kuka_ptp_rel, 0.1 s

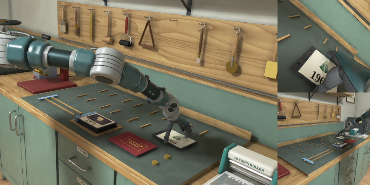R joints 81 88 -119 61 126 -21 -19, 413 -701 35, 3 3 -100, 90 -44 1, 96, tips 15 -10 124, 24 127 113, 4 127 121, -15 127 112, -27 77 109. Torso joints 711. Base. Camera -765 -840 612, 92 24 -31, 27 -96 6

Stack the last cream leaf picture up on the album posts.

PTP_REL {A1 0.01, A2 0.00, A3 -0.03, A4 -0.01, A5 0.09, A6 0.01, A7 -0.08}
SET_thumb({thumb_x -0.1, thumb_y -2.9, thumb_z -1.4})
